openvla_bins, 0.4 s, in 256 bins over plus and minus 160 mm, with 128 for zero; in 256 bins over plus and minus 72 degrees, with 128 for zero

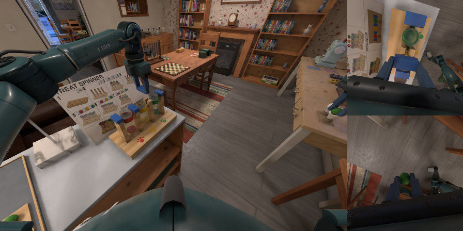R 614 -20 432, 0 74 67, 2 67 -74, 23. L -142 -122 528, 2 73 68, 78 41 -47, 50. Base. Camera 1351, 0 -74 -67

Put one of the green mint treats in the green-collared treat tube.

128 128 128 128 128 128 0 133 132 131 128 128 127 94 128 128 128
